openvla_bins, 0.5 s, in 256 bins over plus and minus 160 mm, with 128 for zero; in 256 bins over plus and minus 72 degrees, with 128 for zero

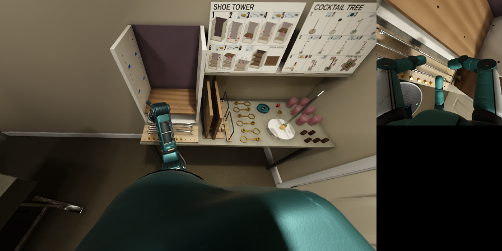R -133 -53 781, 24 1 97, 96 -14 -23, 44, tips 0 -38 145, 24 14 137, -23 13 137. Base. Head -23 56. Camera 771, 0 -56 -83

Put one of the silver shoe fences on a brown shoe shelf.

131 144 126 117 124 157 40 128 138 126 126 126 128 131 127 128 128 128 128 128 128
